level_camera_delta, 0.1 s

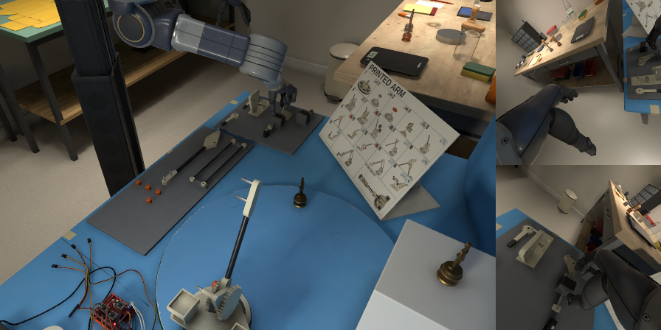R 104 736 1176, 0 100 0, 60 0 80, 50, tips 15 15 124, 24 80 126, 6 80 125, -10 40 66, -22 39 60. L -63 564 1525, 0 100 0, -100 0 -8, 96, tips 15 12 123, 21 -106 124, 4 -106 125, -13 -107 122, -28 -104 102. Base. Camera 816, 0 65 76, 100 1 0

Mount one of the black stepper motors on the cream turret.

R500503500500500500501t500500500i500500500m500500500r500500500l501500500 B500500500
